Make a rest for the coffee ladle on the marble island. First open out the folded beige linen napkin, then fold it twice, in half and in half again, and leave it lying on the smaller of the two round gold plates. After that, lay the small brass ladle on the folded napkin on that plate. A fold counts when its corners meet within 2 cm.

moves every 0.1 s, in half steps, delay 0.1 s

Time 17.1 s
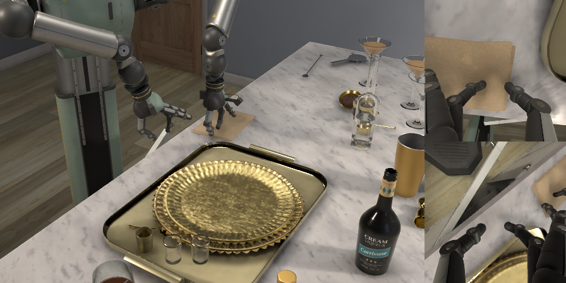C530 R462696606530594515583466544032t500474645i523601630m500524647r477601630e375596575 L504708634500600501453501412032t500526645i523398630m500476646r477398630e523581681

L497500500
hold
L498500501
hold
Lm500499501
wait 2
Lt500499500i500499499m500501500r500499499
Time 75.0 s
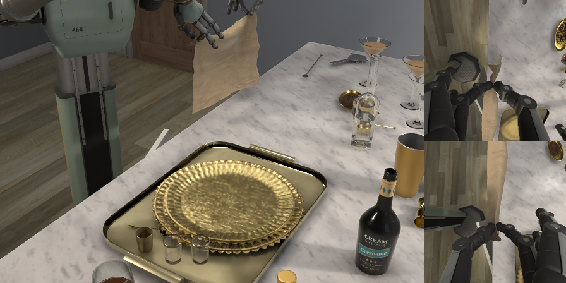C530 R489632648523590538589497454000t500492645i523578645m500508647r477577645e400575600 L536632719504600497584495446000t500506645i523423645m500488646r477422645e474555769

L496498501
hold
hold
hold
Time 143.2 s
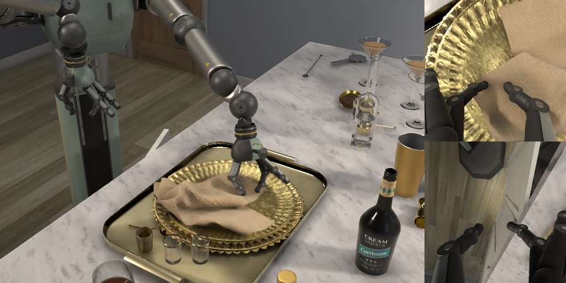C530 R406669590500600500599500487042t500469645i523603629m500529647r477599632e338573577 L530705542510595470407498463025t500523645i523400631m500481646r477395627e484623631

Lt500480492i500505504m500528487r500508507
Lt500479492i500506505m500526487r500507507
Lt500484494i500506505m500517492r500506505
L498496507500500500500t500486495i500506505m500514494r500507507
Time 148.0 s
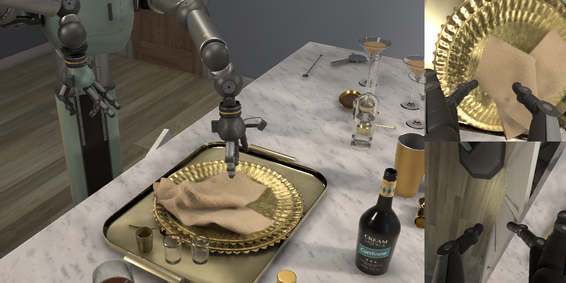C530 R407669589500600500599500487042t500469645i523603629m500529647r477599632e338573577 L517692551507599485493486401062t500541645i523399631m500461647r477398629e486610632

L474502525508444514500e470506485
L476502521507452512500e474506487
L482498516505464509500e484504492
L490498516504478505500e492500496
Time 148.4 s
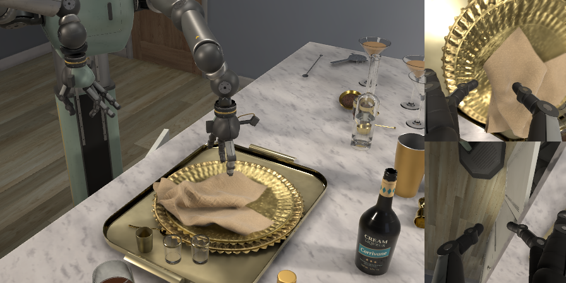C530 R406669589500600500599500487042t500469645i523603629m500529647r477599632e338573577 L512692554502600492530491405062t500541645i523399630m500461647r477398629e483610630

hold
L499498508500498500500
L499500508
hold
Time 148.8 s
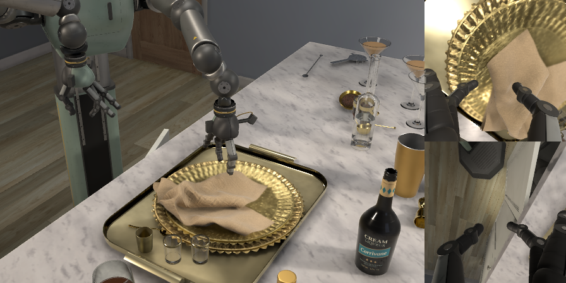C530 R407669589500600500599500487042t500469645i523603629m500529647r477599632e338573577 L512692555502600493534493406062t500541645i523399630m500461647r477398629e483609630

hold
L501518504
L505538503
L506544501502500499500
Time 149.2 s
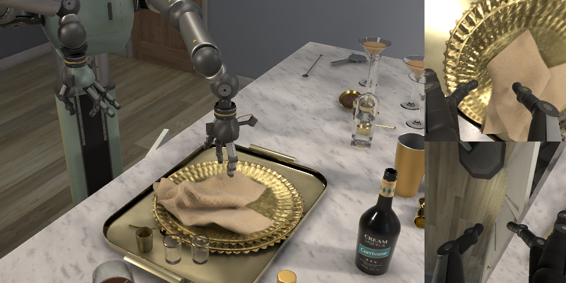C530 R406669590500600500599500487042t500469645i523603629m500529647r477599632e338573577 L513696555502600493533493406062t500541645i523399630m500461647r477398629e481613629

L506540501
L500534503
L499524506
L499512506
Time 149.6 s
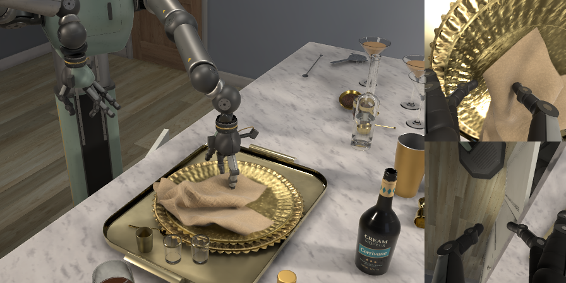C530 R406669589500600500599500487042t500469645i523603629m500529647r477599632e338573577 L514704554502600494534494406062t500541645i523399630m500461647r477398629e478619628

hold
hold
Lm500501500
Lt500499500
Lt500496500m500504500
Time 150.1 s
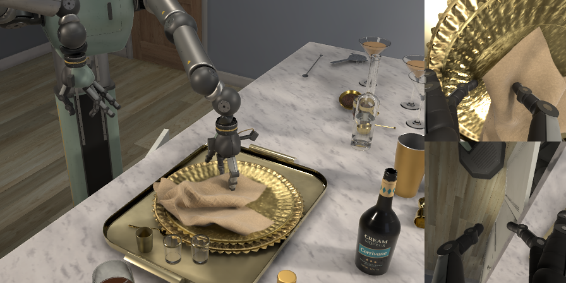C530 R406669589500600500599500487042t500469645i523603629m500529647r477599632e338573577 L514704554502600494534494406061t500540645i523399630m500461647r477398629e478619628

Lt500495500m500505500
Lt500495500
Lt500495500m500505500
L498500507t500495500m500505500
Lt500495500m500505500
L499500506t500495500m500505500
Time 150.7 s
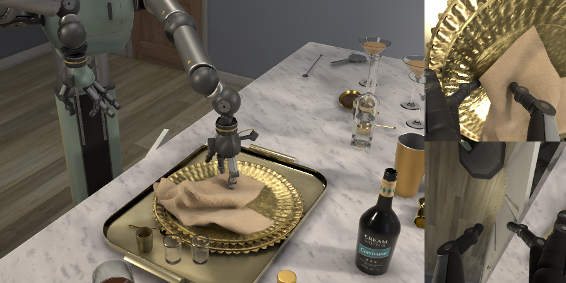C530 R406669589500600500599500487042t500469645i523603629m500529647r477599632e338573577 L514705554502600494534494406050t500534645i523399630m500466647r477398629e478619628

Lt500494500m500505500
Lt500494500m500505500
Lt500494500m500505500
Lt500494500m500505500
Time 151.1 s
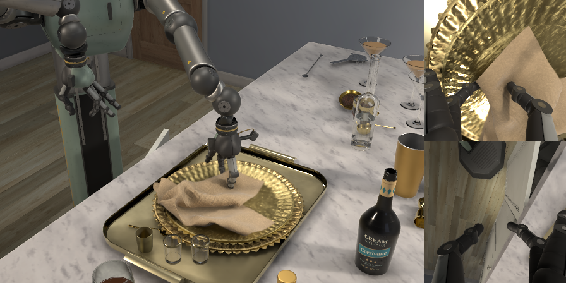C530 R406669589500600500599500487042t500469645i523603629m500529647r477599632e338573577 L514705554502600494534494406039t500528645i523399630m500471647r477398629e478619628

Lt500494500m500505500
Lt500494500m500505500
Lt500494499m500505500
Lt500494499m500505500
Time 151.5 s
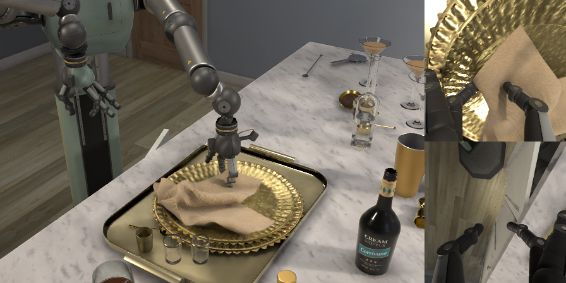C530 R406669589500600500599500487042t500469645i523603629m500529647r477599632e338573577 L514705554502600494534493406027t500522645i523399630m500476646r477398629e478619628

Lt500494500m500505500
Lm500505500
Lt500495500m500505500
Lt500495500m500505500
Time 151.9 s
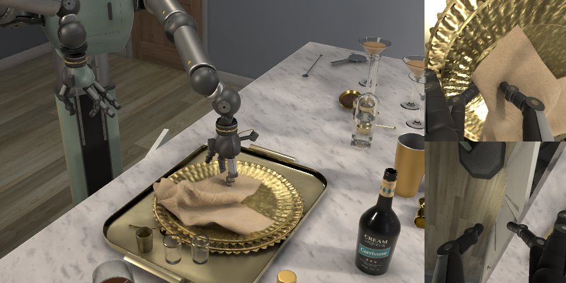C530 R406669589500600500599500487042t500469645i523603629m500529647r477599632e338573577 L514705554502600494534493406016t500516645i523399630m500482646r477398629e478620628

Lt500495500m500505500
Lt500495500m500505500
Lt500495500m500505500
Lt500494500m500506500
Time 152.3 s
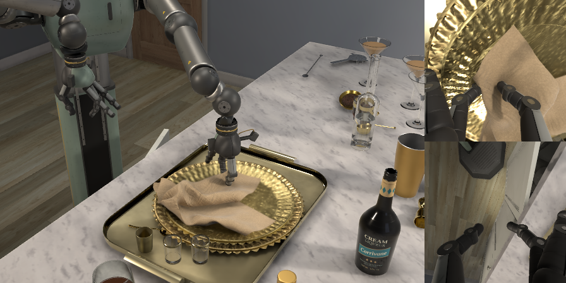C530 R406669589500600500599500487042t500469645i523603629m500529647r477599632e338573577 L514705554502600494534493406007t500511646i523399630m500486647r477398629e478619628

Lt500494499m500507499
Lt500498499m500508499
Lt500492496i500499499m500513495r500501501
Lt500483492i500502502m500525488r500506505
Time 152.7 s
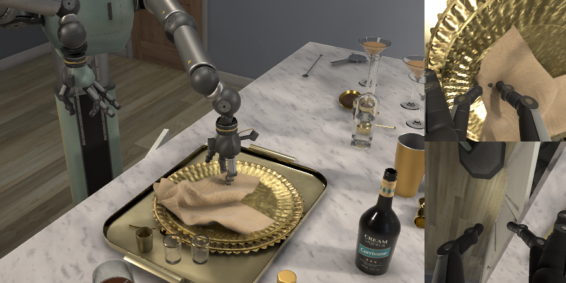C530 R406669589500600500599500487042t500469645i523603629m500529647r477599632e338573577 L514705554502600494534493406003t500509646i523399631m500489648r477398629e478619628

Lt500476487i500505504m500533479
Li500507506m500533479r500506505
Li500507505m500532480r500506505
Li500506505r500506505
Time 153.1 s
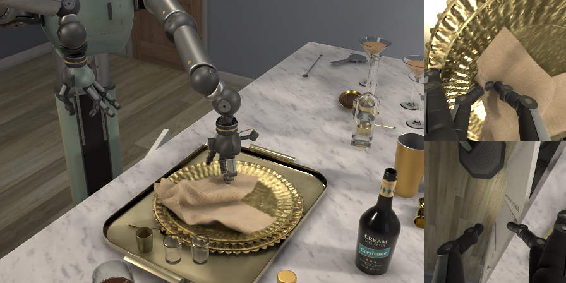C530 R406669589500600500599500487042t500469645i523603629m500529647r477599632e338573577 L514704554502600494534493406000t500506644i523407637m500491647r477403634e478619628

Li500507504r500506505
Li500507504r500507505
Li500506504r500507505
L498502504i500507504
Lr500507505
hold
Li500507504r500506504
hold
L498504501i500507504
Lr500507504
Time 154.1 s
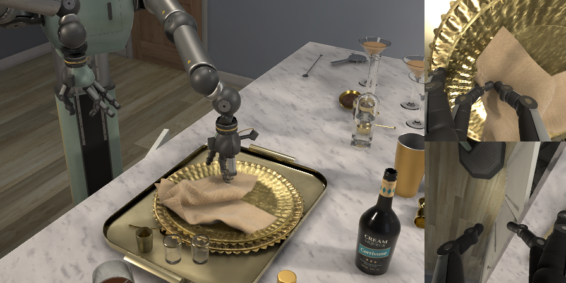C530 R406669590500600500599500487042t500469645i523603629m500529647r477599632e338573577 L514704554502600494534494406000t500506644i523412640m500491647r477407637e478619628

hold
Li500507504
hold
Li500507504
Lr500507504
hold
Li500507504
Lr500507504
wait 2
Lr500507504
L498500501
L498488501
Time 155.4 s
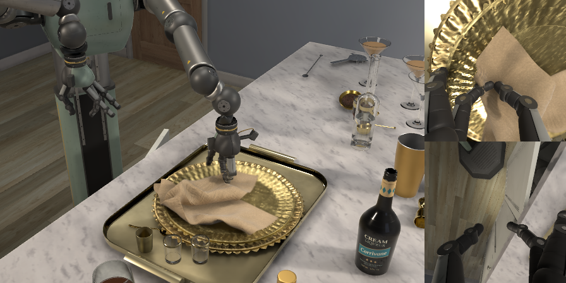C530 R406669590500600500599500487042t500469645i523603629m500529647r477599632e338573577 L514704554502600495534494406000t500506644i523414641m500491647r477409637e478619628

L500474503
L501458512i500504502r500505503
L502452522t500485492i500503501m500524487r500505503
L501454524i500502501r500505503e535458518
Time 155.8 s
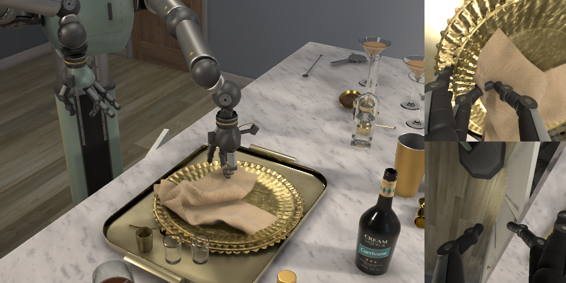C530 R406669589500600500599500487042t500469645i523603629m500529647r477599632e338573577 L514697555502600494534493406000t500507644i523420644m500491647r477416641e481613629

L499466521t500484492i500502501r500505503e532464515
L500482516i500502501m500525486r500505503e515482509
Lm500526486e499500498
L497500505t500483491m500526485
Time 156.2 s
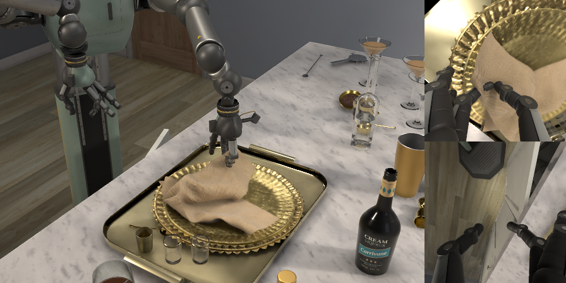C530 R407669590500600500599500487042t500469645i523603629m500529647r477599632e338573577 L515693557502600493534493406000t500507644i523422645m500491647r477422645e487607632

Lm500527485
Lt500482491m500528484
Lt500482490
L497498510t500481490m500529483
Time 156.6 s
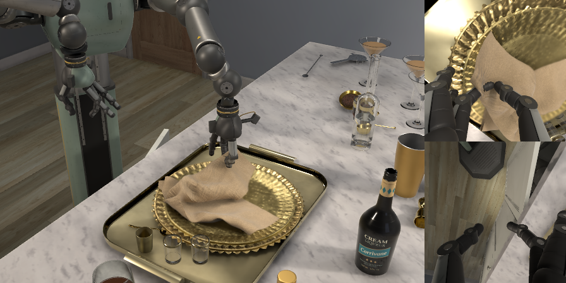C530 R406669589500600500599500487042t500469645i523603629m500529647r477599632e338573577 L514693557502600494534493406000t500507644i523422645m500491647r477422645e487607632

L496498511
L497498510t500480489m500530482
hold
Lm500531481
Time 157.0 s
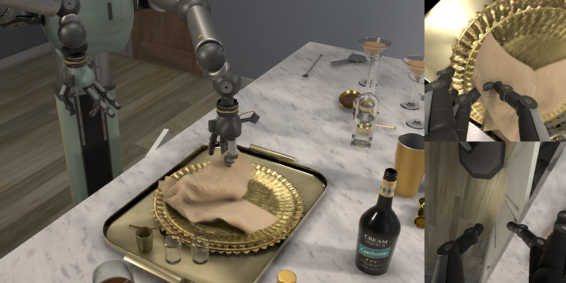C530 R407669589500600500599500487042t500469645i523603629m500529647r477599632e338573577 L514693558502600494534493406000t500506644i523422645m500491647r477422645e488606633

Lt500479488m500532480
hold
L498502507t500488493i500496498m500522487r500495498
L498506504499500498500t500512500i500486492m500497497r500486492
L497514502t500531501i500483490m500473500r500486492
L496522501t500531501i500481487m500468500r500481487
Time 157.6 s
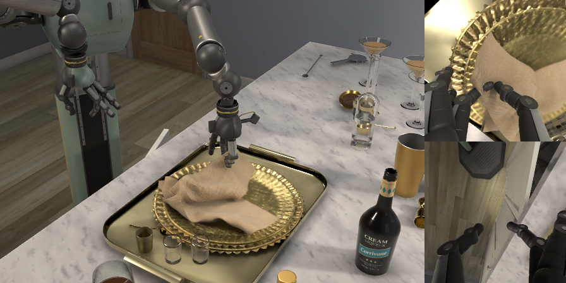C530 R407669589500600500599500487042t500469645i523603629m500529647r477599632e338573577 L514694557503600493534493406003t500510644i523414641m500490645r477414641e488607633

L496526498t500527500m500472501r500487491
L496524498i500492493m500487500r500491492
L496520498500500500500
L496520501
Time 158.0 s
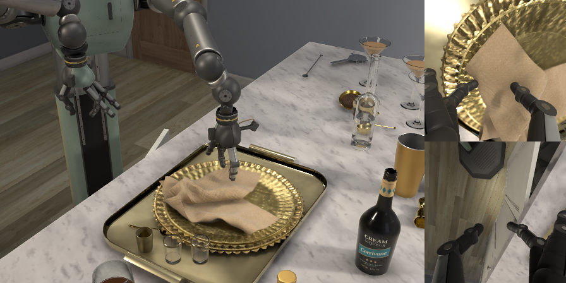C530 R407669589500600500599500487042t500469645i523603629m500529647r477599632e338573577 L514699556503600493534493406063t500540645i523399630m500460647r477399631e483613630

L497516502
L498512504r500499500
L498508504
L498506504
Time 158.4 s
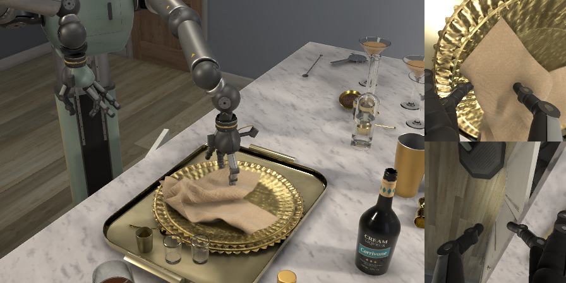C530 R406669589500600500599500487042t500469645i523603629m500529647r477599632e338573577 L514703555503600494534493406065t500542645i523397629m500459647r477397628e480617629

L497504505
hold
hold
hold
hold
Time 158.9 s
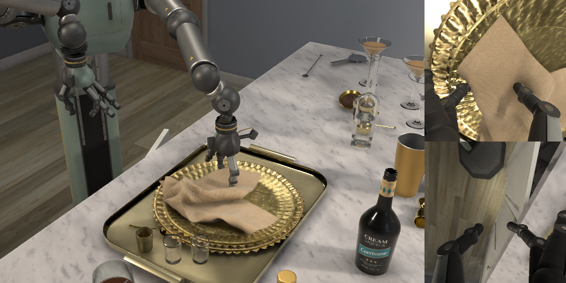C530 R406669589500600500599500487042t500469645i523603629m500529647r477599632e338573577 L514704555503600494534493406065t500542645i523397629m500459647r477397629e480617629

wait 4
Lt500497500m500503500
Lt500494500m500506500
Lt500490500m500509500
Lt500489500m500511500
Lt500488500m500512500
Lt500495500m500505500
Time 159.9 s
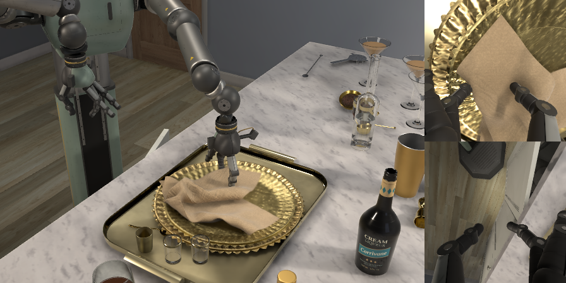C530 R406669589500600500599500487042t500469645i523603629m500529647r477599632e338573577 L514704555503600494534493406046t500533645i523397629m500469647r477397629e480617629

Lt500491498i500502502m500513496r500502501
Lt500483495i500504504m500525491r500504504
Lt500477492i500506505m500532486r500506505
Lt500481493i500506505m500524490r500506505
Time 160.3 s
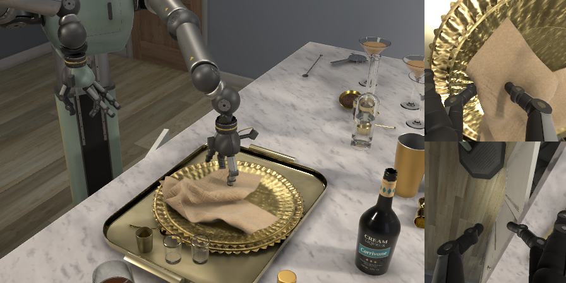C530 R406669589500600500599500487042t500469645i523603629m500529647r477599632e338573577 L514704555503600494534493406013t500520642i523400631m500489641r477400631e480617629

Lt500489497i500506505m500510498r500506505
Lt500495500i500506505m500502502r500506505
Lt500498501i500507505m500498503r500507505
Lt500499501i500507504m500496503
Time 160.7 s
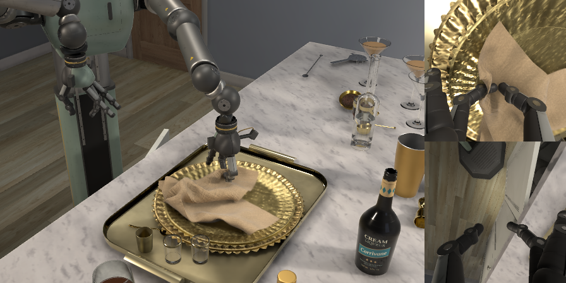C530 R406669589500600500599500487042t500469645i523603629m500529647r477599632e338573577 L514704555503600494534493406001t500514642i523407637m500496641r477407637e480617629

Lt500500501i500505503m500495503r500502502
Li500503502m500495503
Lt500501501i500502501m500496502r500497498
Li500498499m500497502r500495496
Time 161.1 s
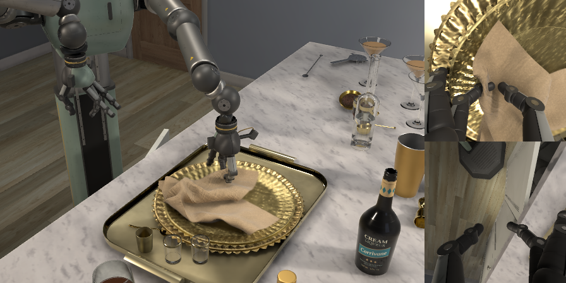C530 R406669589500600500599500487042t500469645i523603629m500529647r477599632e338573577 L514704555503600494534493406007t500514643i523413641m500490645r477410639e480617629

Lt500502501i500495496r500493495
Li500493495m500498501r500493495
Lt500501501i500493495r500493495
Li500493495r500495496
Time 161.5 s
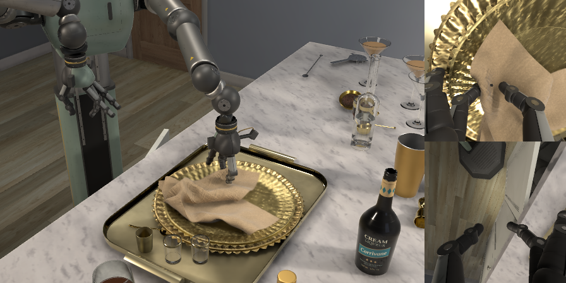C530 R407669589500600500599500487042t500469645i523603629m500529647r477599632e338573577 L514704554503600494534493406010t500516644i523407637m500488646r477403634e480617629

Li500495496r500497497
Lt500497499i500496497m500504498
Lt500490496i500501501m500515493r500500499
Lt500483492i500505504m500525487r500501501
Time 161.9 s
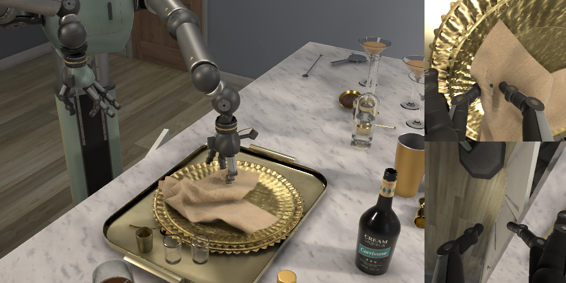C530 R406669589500600500599500487042t500469645i523603629m500529647r477599632e338573577 L514704555503600494534493406004t500513643i523402633m500492644r477404635e480617629

Lt500481491i500506505m500525486r500503502
Li500507505r500503502
Li500507504r500504503
Li500506504r500506504
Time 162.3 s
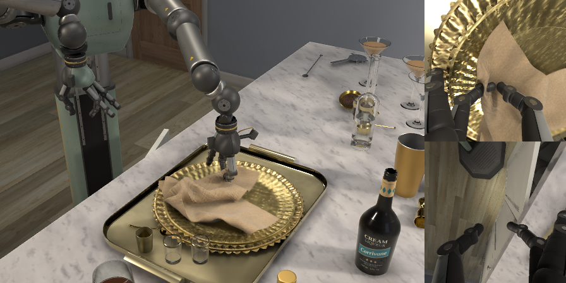C530 R406669589500600500599500487042t500469645i523603629m500529647r477599632e338573577 L514704554503600494534493406000t500511643i523410639m500494643r477408638e480617629

Li500507504
Li500507504r500503502
Li500505502r500503502
L498484507i500504502
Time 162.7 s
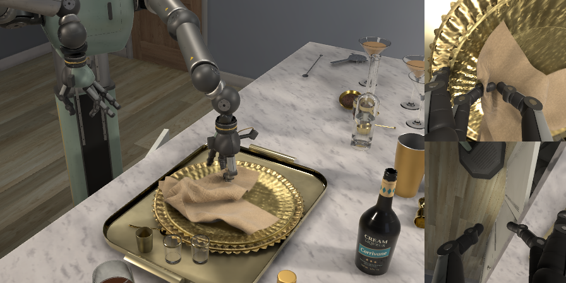C530 R406669589500600500599500487042t500469645i523603629m500529647r477599632e338573577 L514704555503600494534493406000t500511643i523418643m500494643r477411640e480617629

L499468508i500504502r500502501
L503450520500504500500i500504502
L507436535500510500500r500501500
L512422547500514500500r500503501
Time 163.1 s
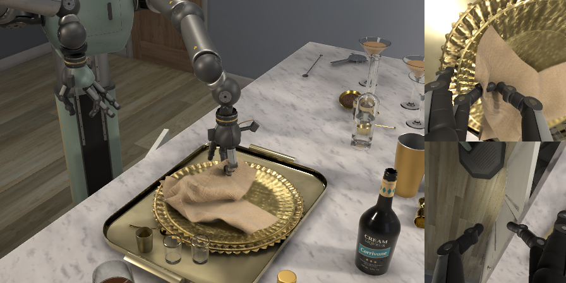C530 R406669589500600500599500487042t500469645i523603629m500529647r477599632e338573577 L515695557503600493530493405000t500511643i523421645m500494643r477414641e488608632

L512414554502518499500r500504502
L511418553502518499500r500505502
L509426547502516499500r500505502
L506442536502514499500r500504502
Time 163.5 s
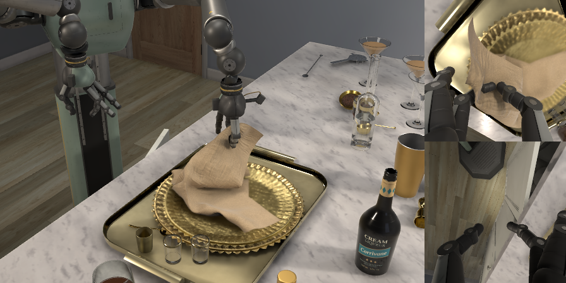C530 R407669590500600500599500487042t500469645i523603629m500529647r477599632e338573577 L518677567503600493518493402000t500511643i523422645m500494643r477420644e502593644

L504460525500510500500r500503501e507468515
L501478514e497480502
Le492494493
L498498504501500502500
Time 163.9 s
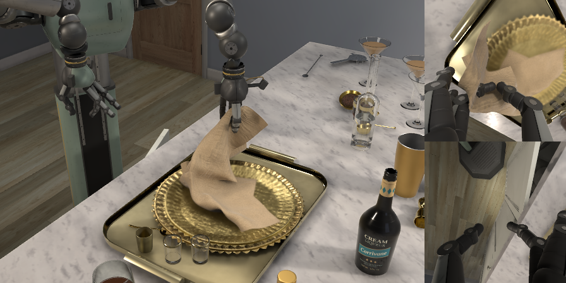C530 R407669589500600500599500487042t500469645i523603629m500529647r477599632e338573577 L518671570503600493513493401000t500511643i523422645m500494643r477423645e504587648

hold
hold
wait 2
L498500501
L499500498
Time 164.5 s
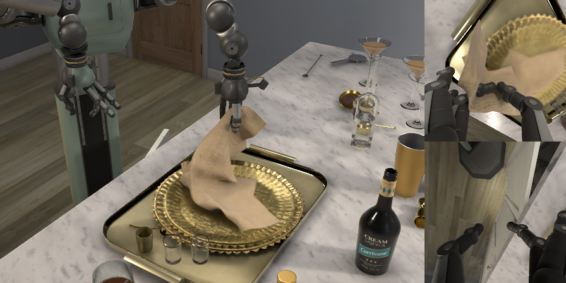C530 R407669589500600500599500487042t500469645i523603629m500529647r477599632e338573577 L518671570502600494513493401000t500511643i523422645m500494643r477423645e503588648

hold
hold
L498498504
L498498504499500498500
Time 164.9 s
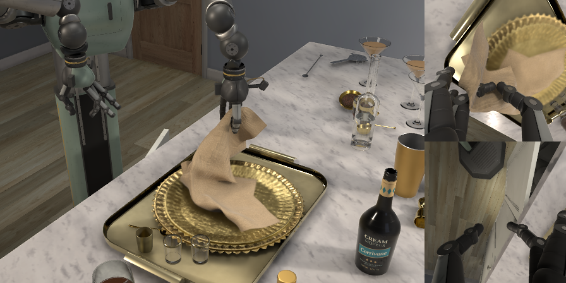C530 R407669589500600500599500487042t500469645i523603629m500529647r477599632e338573577 L518672570502600494513493401000t500511643i523422645m500494643r477423645e503588647

L499496511
L494494528498500497500
L493490549492500493500
L490486574488500491500
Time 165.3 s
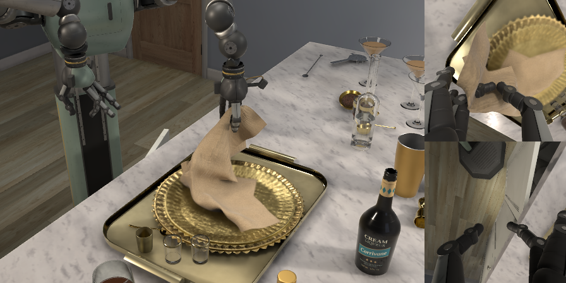C530 R407669589500600500599500487042t500469645i523603629m500529647r477599632e338573577 L518671573505600492513491401000t500511643i523422645m500494643r477423645e509586655

L488482591486500488500
L486480598484500487500
L485484604486500488500
L490492604487500487500e538494603
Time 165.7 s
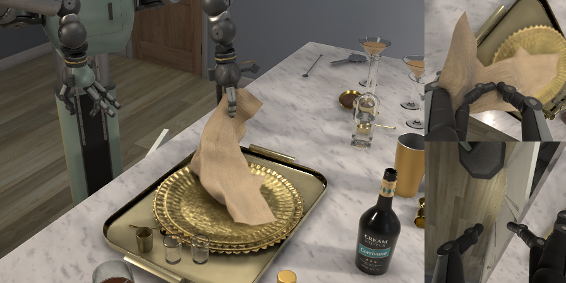C530 R407669590500600500599500487042t500469645i523603629m500529647r477599632e338573577 L516667592514597481512479403000t500511643i523422645m500494643r477423645e524583679

L499504602489498486500e524486595
L511518601492498486500e521500588
L520530599494496487500
L526536597496496485500
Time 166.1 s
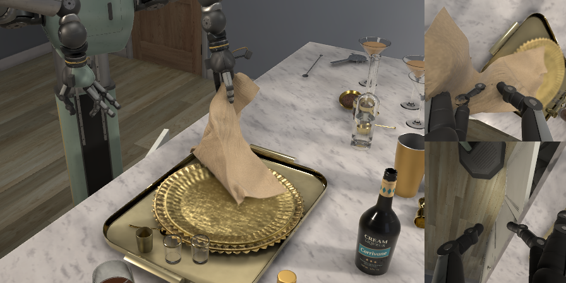C530 R407669590500600500599500487042t500469645i523603629m500529647r477599632e338573577 L517670614524593473511470405000t500511643i523422645m500494643r477423645e529584700

L529536595498496484500
L527536593496494485500
L527536593496494485500
L526534594496496485500
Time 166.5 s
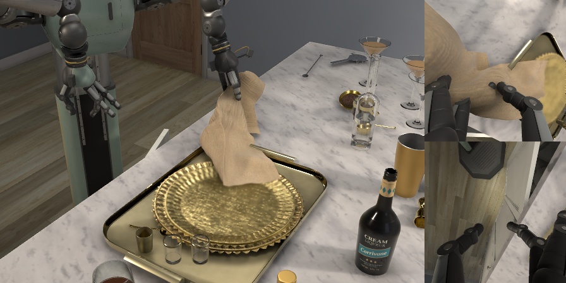C530 R407669590500600500599500487042t500469645i523603629m500529647r477599632e338573577 L524678634535589471511465407000t500511643i523422645m500494643r477423645e532596719

L527534593496496485500
L525534587497496487500
L521532578497496487500
L514522560497496490500
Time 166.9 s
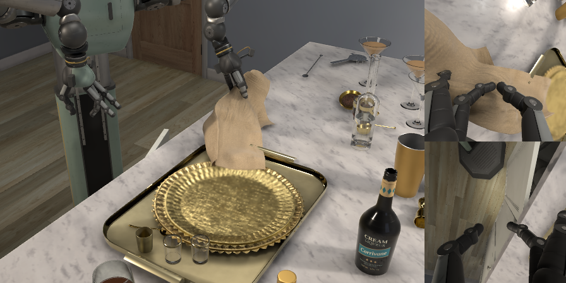C530 R407669590500600500599500487042t500469645i523603629m500529647r477599632e338573577 L530686654545584469509461408000t500511643i523422645m500494643r477423645e528613742

L510512538499496493500e479530547
L504504518e492506516
Le501496502
hold
